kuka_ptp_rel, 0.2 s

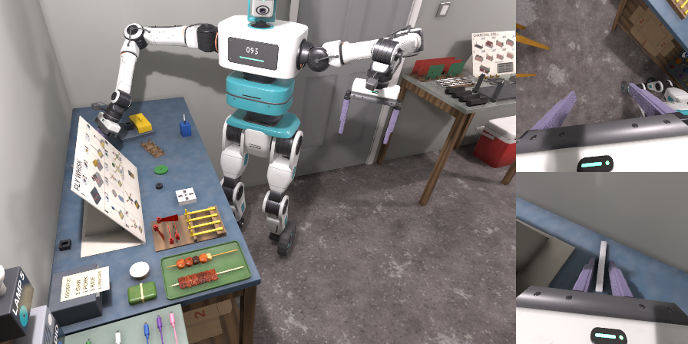R joints 84 78 -121 97 -149 38 88, 509 -551 43, 56 -31 -77, -48 -87 -1, 34. L joints 6 109 6 104 111 -97 16, 350 472 325, 0 0 -100, 0 -100 0, 128. Torso joints 393. Base. Camera 1355 487 871, -75 -27 -60, -37 93 5

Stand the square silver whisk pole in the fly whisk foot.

R: PTP_REL {A1 -0.43, A2 -0.60, A3 -0.12, A4 -1.07, A5 -0.03, A6 -0.80, A7 -0.62}
L: PTP_REL {A1 -0.12, A2 0.06, A3 0.08, A4 -0.02, A5 0.04, A6 0.04, A7 0.00}
